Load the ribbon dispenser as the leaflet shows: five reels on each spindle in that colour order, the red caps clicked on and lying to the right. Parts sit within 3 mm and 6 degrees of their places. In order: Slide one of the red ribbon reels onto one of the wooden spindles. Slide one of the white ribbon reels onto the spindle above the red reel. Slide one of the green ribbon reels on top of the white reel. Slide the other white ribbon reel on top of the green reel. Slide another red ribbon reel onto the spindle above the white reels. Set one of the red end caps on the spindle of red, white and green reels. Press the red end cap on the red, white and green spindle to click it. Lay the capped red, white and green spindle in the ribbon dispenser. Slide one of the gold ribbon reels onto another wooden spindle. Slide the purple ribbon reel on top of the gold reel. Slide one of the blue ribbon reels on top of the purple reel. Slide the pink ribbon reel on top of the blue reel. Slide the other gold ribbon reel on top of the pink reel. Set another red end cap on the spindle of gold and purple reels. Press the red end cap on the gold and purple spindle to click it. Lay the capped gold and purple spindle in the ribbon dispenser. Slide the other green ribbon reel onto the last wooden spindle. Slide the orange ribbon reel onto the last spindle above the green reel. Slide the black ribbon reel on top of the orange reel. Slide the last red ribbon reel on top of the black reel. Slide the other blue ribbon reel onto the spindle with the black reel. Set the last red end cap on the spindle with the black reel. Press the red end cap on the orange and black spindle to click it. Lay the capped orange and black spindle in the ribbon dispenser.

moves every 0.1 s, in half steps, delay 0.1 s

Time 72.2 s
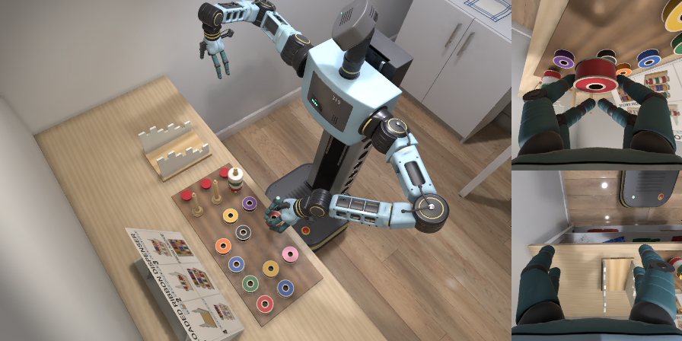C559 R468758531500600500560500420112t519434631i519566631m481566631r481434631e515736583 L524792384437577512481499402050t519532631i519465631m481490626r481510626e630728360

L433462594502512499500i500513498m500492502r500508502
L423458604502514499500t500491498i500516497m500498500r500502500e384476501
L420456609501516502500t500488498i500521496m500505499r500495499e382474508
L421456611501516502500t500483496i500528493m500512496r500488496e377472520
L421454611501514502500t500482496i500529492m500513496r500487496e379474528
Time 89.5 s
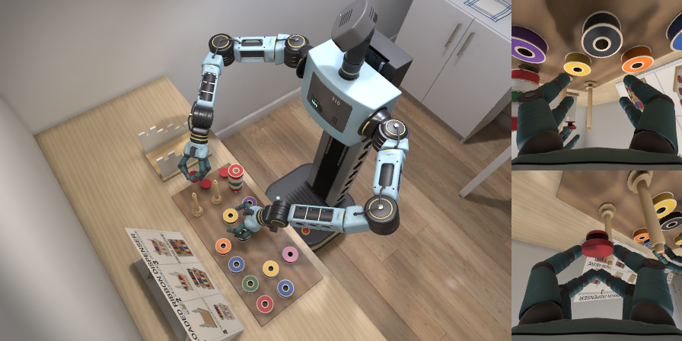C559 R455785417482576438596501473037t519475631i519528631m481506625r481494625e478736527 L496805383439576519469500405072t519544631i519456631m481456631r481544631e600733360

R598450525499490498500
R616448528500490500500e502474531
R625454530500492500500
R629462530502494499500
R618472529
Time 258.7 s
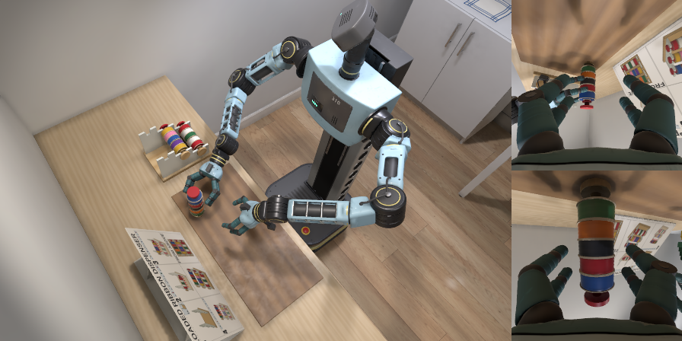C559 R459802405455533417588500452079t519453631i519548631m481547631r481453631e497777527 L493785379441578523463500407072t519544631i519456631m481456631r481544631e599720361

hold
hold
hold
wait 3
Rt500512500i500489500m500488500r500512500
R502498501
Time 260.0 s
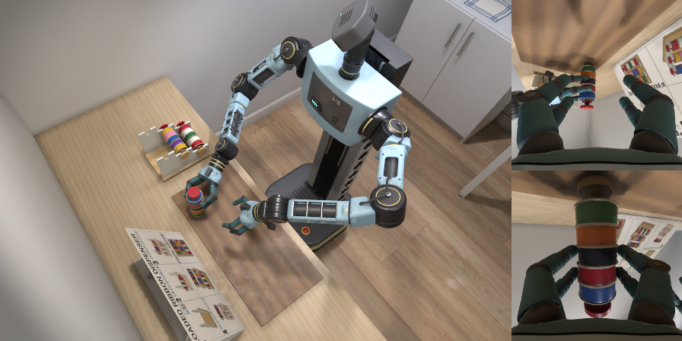C559 R458803403453531417587500451053t519467631i519536632m481535631r481466631e500780523 L494785379441578523463500407072t519544631i519456631m481456631r481544631e599720361

Rt500517496i500477494m500475494r500526494
Rt500525493i500467489m500465488r500536488
hold
R498486507499504496500t500522494r500533489
R492462515499510488500m500466489
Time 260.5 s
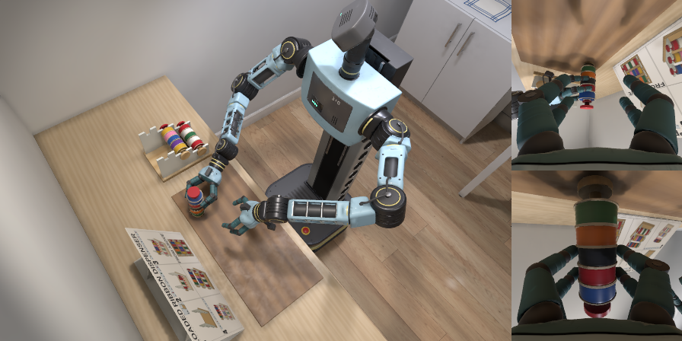C559 R458803403453531417587500451048t519469630i519533631m481533631r481468631e500780523 L494785379441578523463500407072t519544631i519456631m481456631r481544631e599720361

R480440533499514482500
R465430553498516480500
R461438561500516477500
R466452555499518475500
R471464543497524468500
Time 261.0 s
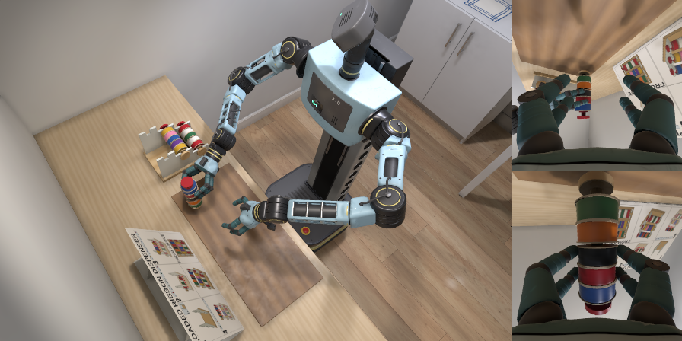C559 R453794410450536421582490443048t519469630i519533631m481533631r481468631e495776529 L494785379441578523463500407072t519544631i519456631m481456631r481544631e599720361

R475472538497530459500
R473472539497536451500
R471472545498540447500
R466470551497542443500
R462468556497544443500
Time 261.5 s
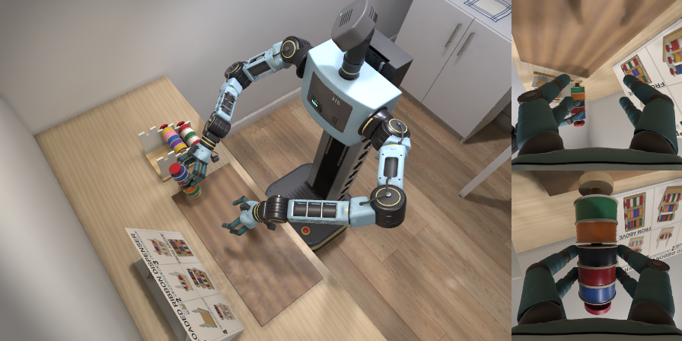C559 R447788418447548430565470430048t519469630i519533631m481533631r481468631e493772531 L494785379441578523463500407072t519544631i519456631m481456631r481544631e599720361

R460468559497542445500
R460468559498538449500
R464472556498534455500
R468476548498528463500
R469480546499526465500
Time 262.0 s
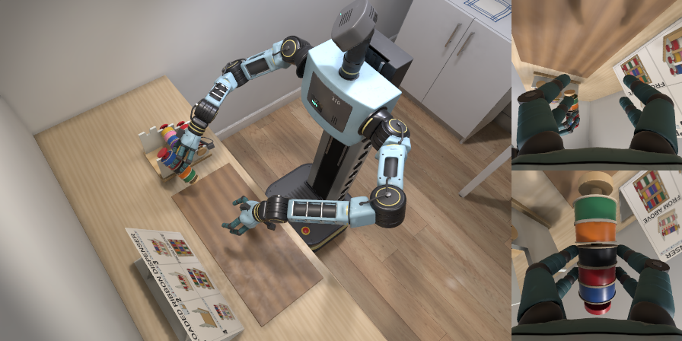C559 R439782431452568445523449417048t519469630i519533631m481533631r481468631e490768530 L493785379441578523463500407072t519544631i519456631m481456631r481544631e599720361

R464478549498528463500
R460476557498534455500
R456476560498540449500
R458478557497542445500
R461482553497542445500
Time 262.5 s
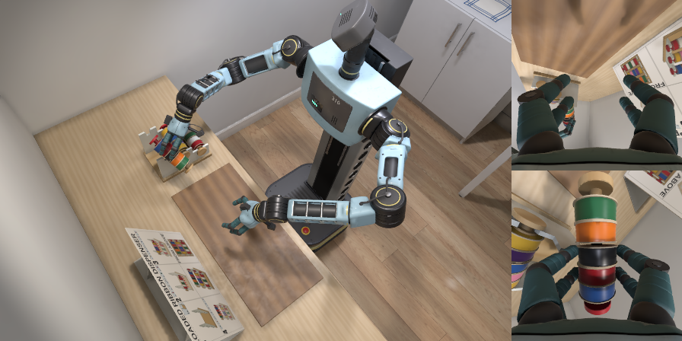C559 R431778442462580453489446417048t519469630i519533631m481533631r481468631e487764529 L493785379441578523463500407072t519544631i519456631m481456631r481544631e599720361

R465484547497542445500
R468488542498540447500
R471490539499536452500
R470494542499530461500
R461502546500524469500
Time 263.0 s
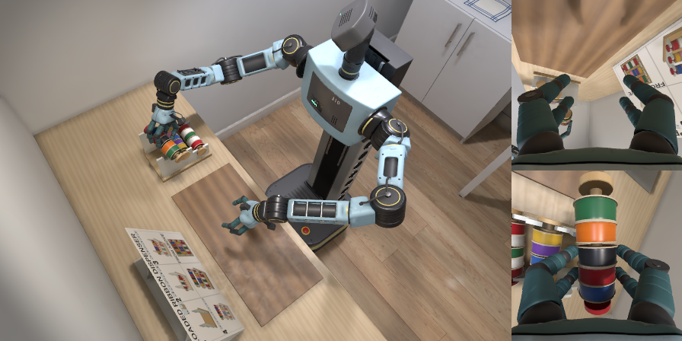C559 R424776451483590459446457427048t519469630i519533631m481533631r481468631e483758522 L493785379441578523463500407072t519544631i519456631m481456631r481544631e599720361

R449518554498522471500
R446534550499522473500
R455546533499520475500
R473542516499516482500
R489528505
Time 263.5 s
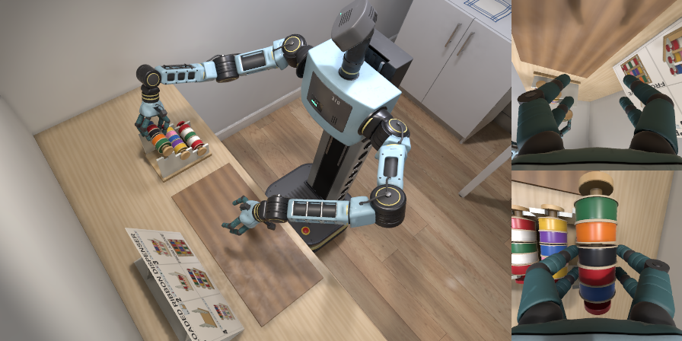C559 R415779460496591460428469437048t519469630i519533631m481533631r481468631e481751518 L493785379441578523463500407072t519544631i519456631m481456631r481544631e599720361

hold
hold
hold
hold
hold
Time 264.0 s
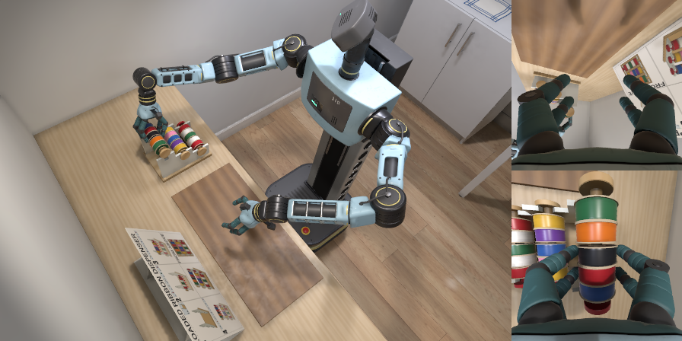C559 R412784461500591459423474442048t519469630i519533631m481533631r481468631e480750516 L493785379441578523463500407072t519544631i519456631m481456631r481544631e599720361

hold
hold
hold
R506496500
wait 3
R504498501
R504502501
R506506500502502499500
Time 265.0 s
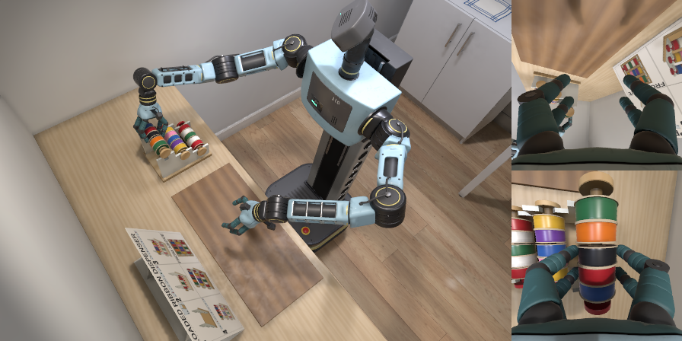C559 R412784461500591460423474442048t519469630i519533631m481533631r481468631e480750516 L493785379441578523463500407072t519544631i519456631m481456631r481544631e599720361

R507510502502502501500
R507512502
R504512501
R504512501
R504512501
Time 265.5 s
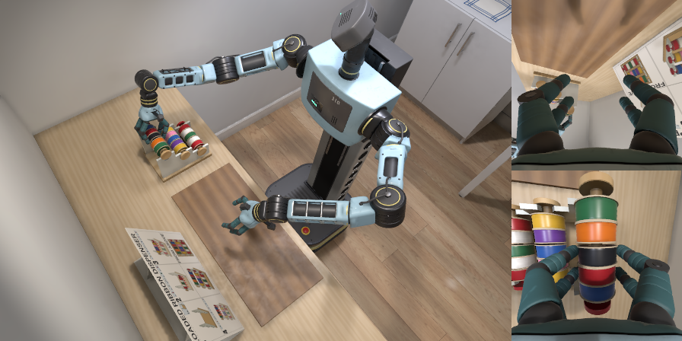C559 R413787461499592461423474442048t519469630i519533631m481533631r481468631e481752517 L493785379441578523463500407072t519544631i519456631m481456631r481544631e599720361

R504512501
R504512501
R504512501
R504512501
R502510501
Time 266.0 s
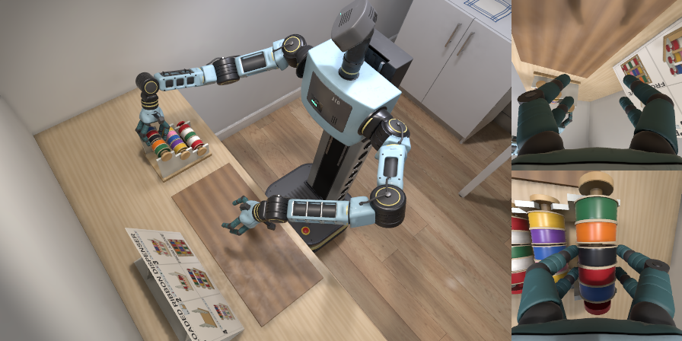C559 R413790461499592461423474442048t519469630i519533631m481533631r481468631e481753517 L493785379441578523463500407072t519544631i519456631m481456631r481544631e599720361

R502512501
R502512501
R502512501t500520495r500533488
R502512501
R504512501
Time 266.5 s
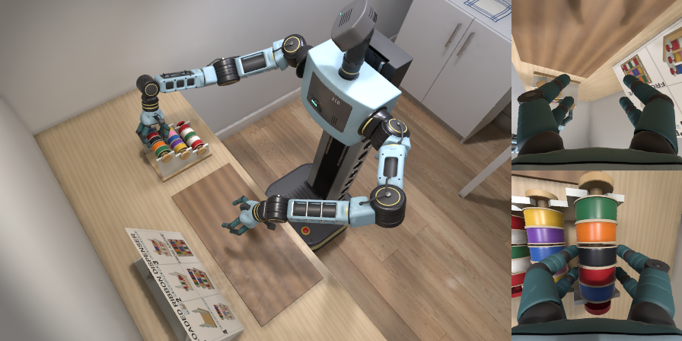C559 R413793461499592461423474442048t519469630i519533631m481533631r481468631e482754517 L493785379441578523463500407072t519544631i519456631m481456631r481544631e599720361

R504512501
R503510503
R503510503
R502506501
R504504499
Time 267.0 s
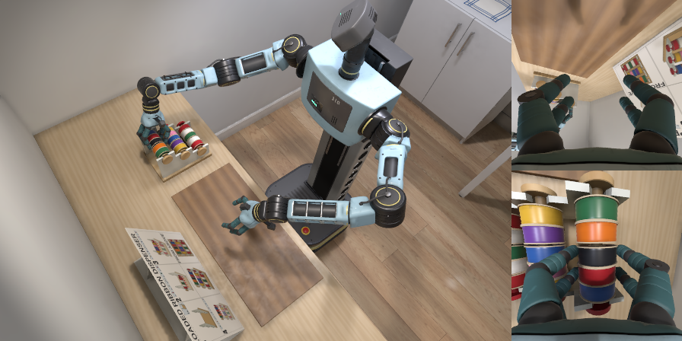C559 R413795461499592461423474442048t519469630i519533631m481533631r481468631e482755517 L493785379441578523463500407072t519544631i519456631m481456631r481544631e599720361

R504500499
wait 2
Rm500468489r500531489
Rt500509499i500484497m500484497r500516497
Rt500499500i500501500m500501500r500499500
Rt500498500i500502500m500502500r500498500
Rt500496500i500504500m500504500r500496500
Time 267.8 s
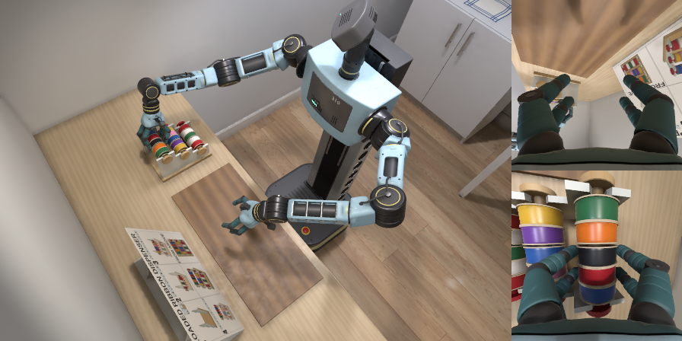C559 R413796461499592461423474442049t519468631i519533631m481533631r481468631e482755517 L493785379441578523463500407072t519544631i519456631m481456631r481544631e599720361

Rt500492500i500507500m500507500r500492500
Rt500491500i500508500m500508500r500492500
Rt500494500i500504500m500504500r500495500
R504498501t500498500
hold
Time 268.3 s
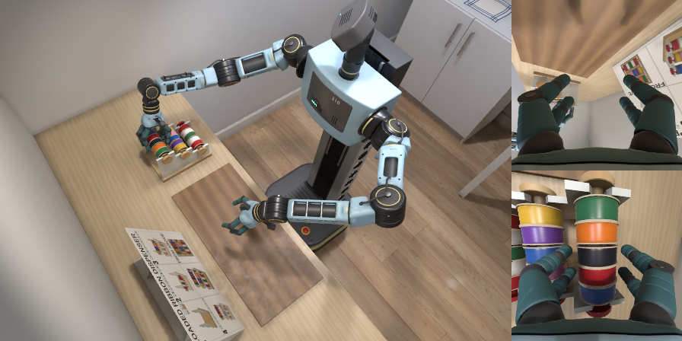C559 R413796461499592461423474442067t519458631i519542631m481542631r481459631e482755517 L493785379441578523463500407072t519544631i519456631m481456631r481544631e599720361

hold
R505486505
R507470509
R508452514
R509442518
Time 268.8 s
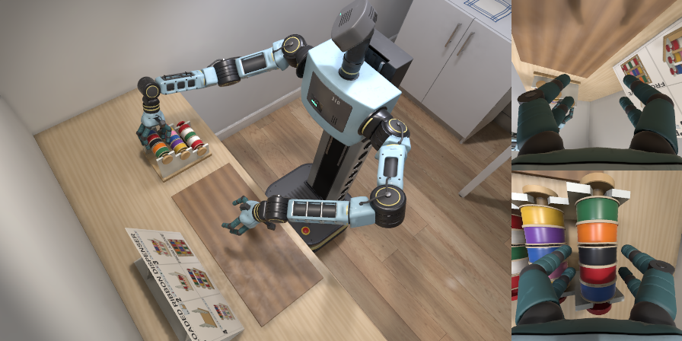C559 R413794462499592461423474442067t519458631i519542631m481542631r481459631e482755517 L493785379441578523463500407072t519544631i519456631m481456631r481544631e599720361

R510430522
R511420524
R511420524
R510432520e491472513
R508454514
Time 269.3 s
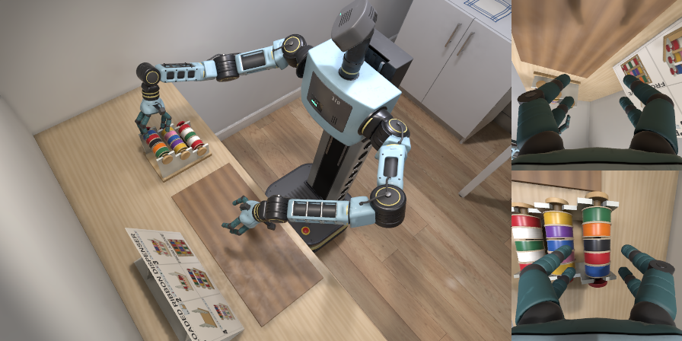C559 R415780466498592461423474442067t519458631i519542631m481542631r481459631e481752521 L493785379441578523463500407072t519544631i519456631m481456631r481544631e599720361

R507474509
hold
hold
hold
hold
hold
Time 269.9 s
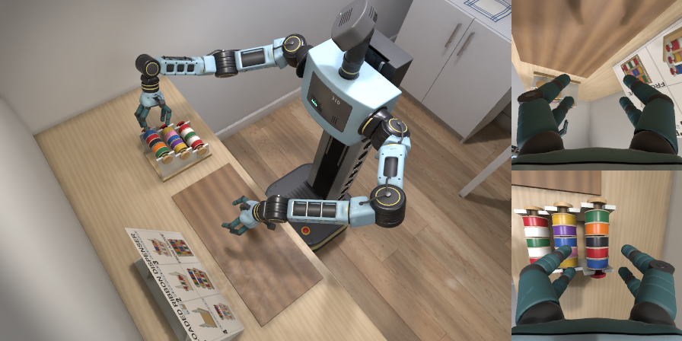C559 R416774467499592461423474442067t519458631i519542631m481542631r481459631e480750523 L493785379441578523463500407072t519544631i519456631m481456631r481544631e599720361

R511504524502500501500
R520512550505500503500
R529528581505502505500
R534544599508502506500
R536558606510504507500
R535564602513504509500
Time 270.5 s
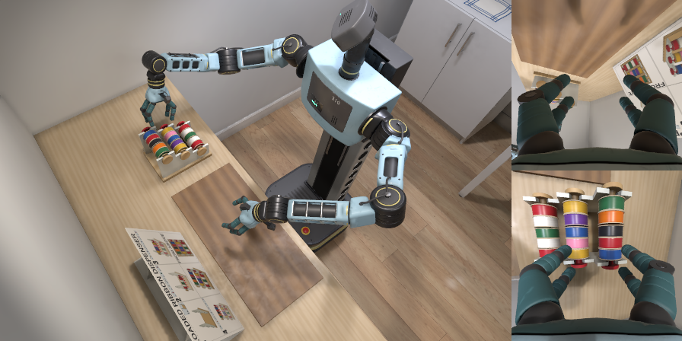C559 R419778478496593463423474442067t519458631i519542631m481542631r481459631e483755534 L493785379441578523463500407072t519544631i519456631m481456631r481544631e599720361

R532558586513504509500
R528550569512502507500
R522542556510502506500
R521542552509502504500
R525554561510504507500
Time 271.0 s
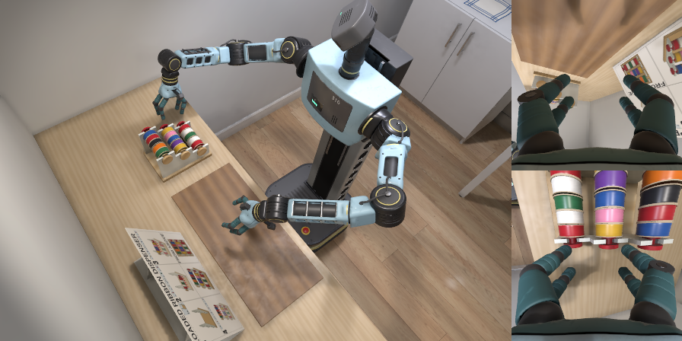C559 R425790495489595471423474442067t519458631i519542631m481542631r481459631e492760551 L493785379441578523463500407072t519544631i519456631m481456631r481544631e599720361

R532570570515504510500
R539584572515504510500
R542590563515504510500
R541580536513504509500
R534564511510504507500
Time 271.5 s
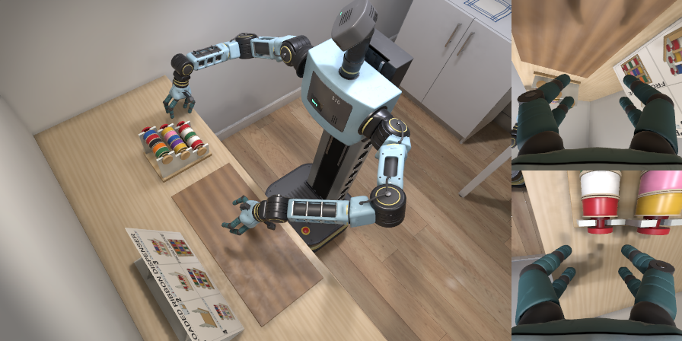C559 R430805509483596480423474442067t519458631i519542631m481542631r481459631e502761564 L493785379441578523463500407072t519544631i519456631m481456631r481544631e599720361

R522540498
R513520496
hold
hold
hold
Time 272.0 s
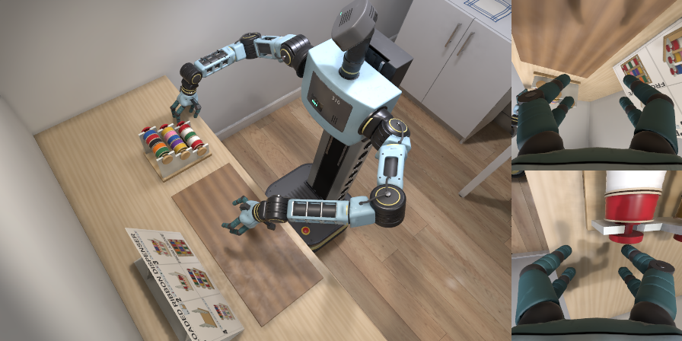C559 R434814510479597485423474442067t519458631i519542631m481542631r481459631e506763566 L493785379441578523463500407072t519544631i519456631m481456631r481544631e599720361

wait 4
R500498500
hold
hold
hold
R505498496
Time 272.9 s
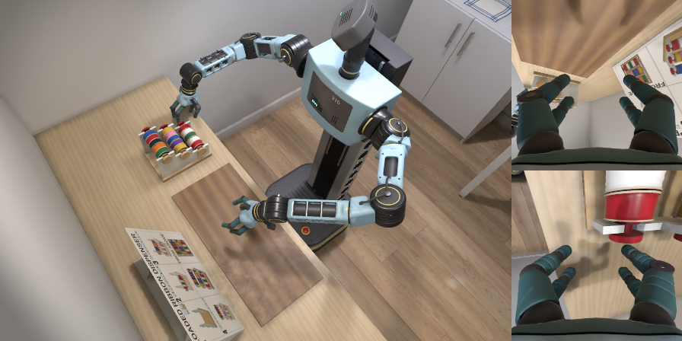C559 R434814510479597485423474442067t519458631i519542631m481542631r481459631e506763566 L493785379441578523463500407072t519544631i519456631m481456631r481544631e599720361

R507498494
R509498493
R509498493
hold
R505498496
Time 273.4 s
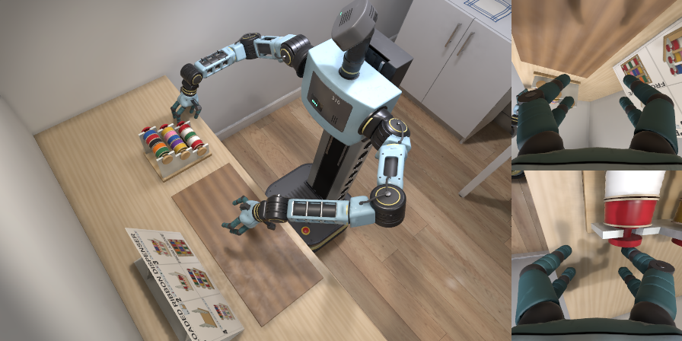C559 R435814509479597485423474442067t519458631i519542631m481542631r481459631e506763566 L493785379441578523463500407072t519544631i519456631m481456631r481544631e599720361

hold
R504498499
hold
hold
R504498499
R506498498
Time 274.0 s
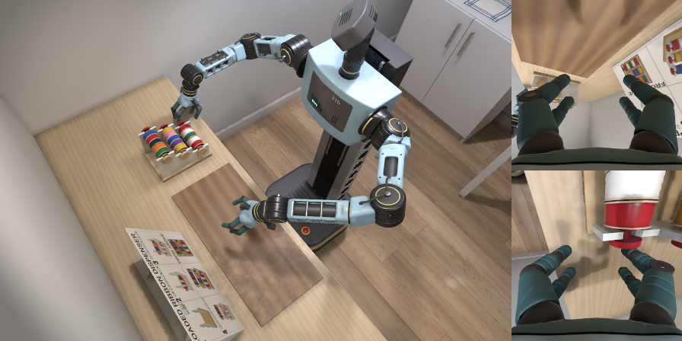C559 R435814509479597485423474442067t519458631i519542631m481542631r481459631e506764566 L493785379441578523463500407072t519544631i519456631m481456631r481544631e599720361

Ri500499499
R504498499
hold
hold
R496488509
R490474517
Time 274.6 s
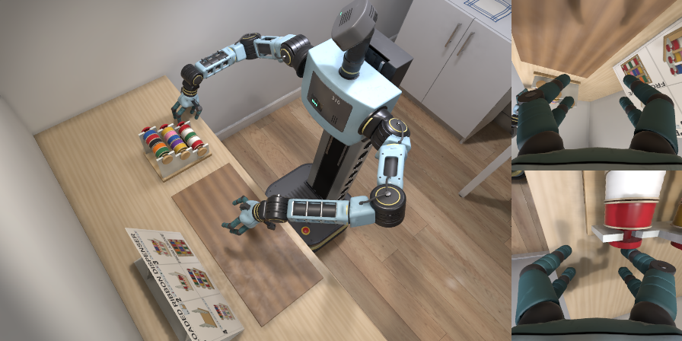C559 R436814509479597485423474442066t519458631i519541631m481542631r481459631e506764566 L493785379441578523463500407072t519544631i519456631m481456631r481544631e599720361

R490450517
R494426510
R503404497
R513388486
R526388468
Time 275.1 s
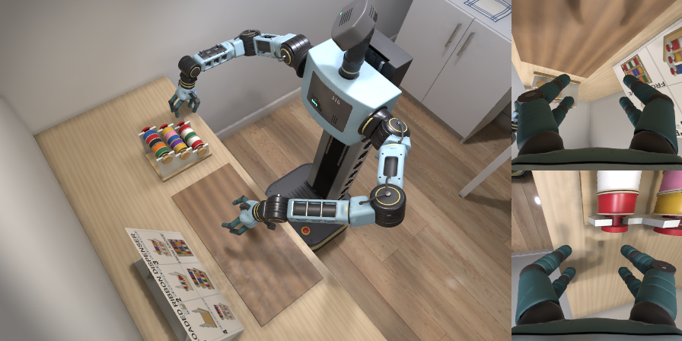C559 R434803511479597485423474442066t519458631i519540630m481542631r481459631e504760567 L493785379441578523463500407072t519544631i519456631m481456631r481544631e599720361

R540394451
R550406440
R551418438
R547436445
R538452456e476488480
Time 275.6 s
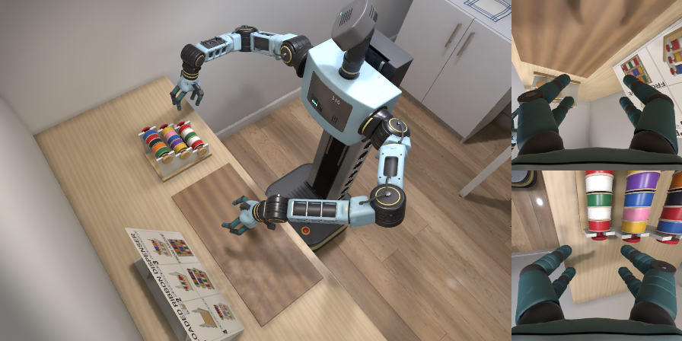C559 R441782501479597485423474442066t519458631i519541630m481542631r481459631e499754565 L493785379441578523463500407072t519544631i519456631m481456631r481544631e599720361

R524470473e482486488
hold
hold
hold
hold
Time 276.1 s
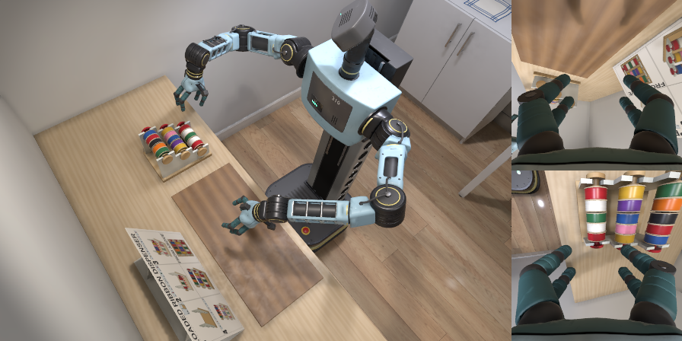C559 R445776495479597485423474442066t519458631i519541630m481542631r481459631e496752563 L493785379441578523463500407072t519544631i519456631m481456631r481544631e599720361

hold
hold
hold
hold
hold
